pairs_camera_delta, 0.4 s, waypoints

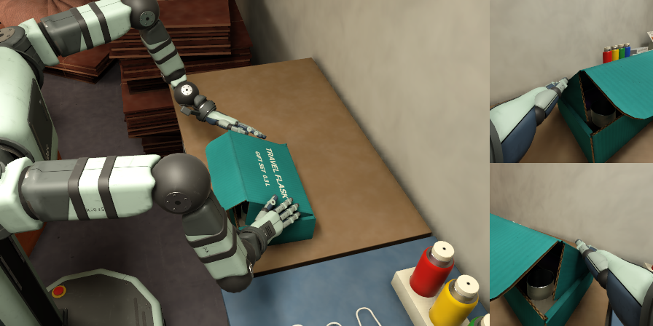R 36 132 1060, -17 2 98, 88 -44 16, 25, tips 47 87 63, 23 120 81, 4 128 86, -15 122 81. L -32 -39 1234, 21 98 4, -98 20 8, 26, tips 46 -86 65, 23 -120 81, 4 -129 86, -15 -122 82. Base. Camera 1673, 1 -71 -71

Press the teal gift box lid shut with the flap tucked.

R: position x=-1 y=+1 z=+1 rotation rx=-0.2 ry=-0.5 rz=-0.1 grip=-1 thumb thumb_x=+2 thumb_y=-1 thumb_z=+0 middle middle_x=-1 middle_y=-2 middle_z=+2 ring ring_x=+1 ring_y=-1 ring_z=+1 | L: position x=+18 y=-24 z=-17 rotation rx=+0.6 ry=-1.5 rz=+1.5 grip=+3 thumb thumb_x=+6 thumb_y=+1 thumb_z=-2 index index_x=+0 index_y=+0 index_z=+0 middle middle_x=+0 middle_y=+0 middle_z=+0 ring ring_x=+0 ring_y=+1 ring_z=+1 | base forward=+0 left=+0 turn_left=+0.0
